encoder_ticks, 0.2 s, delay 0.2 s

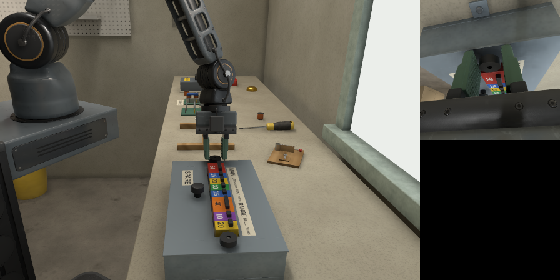R joints 55 40 116 -35 29 -58, 248 -353 83, -23 -15 -96, 56 -83 0, 30. Torso joints 577. Base. Camera -382 -715 404, 80 48 -37, 52 -85 1
2669,2505,3368,1654,2377,1393,30,577,0,0,2048

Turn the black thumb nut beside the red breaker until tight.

2674,2496,3388,1638,2361,1405,30,577,0,0,2049
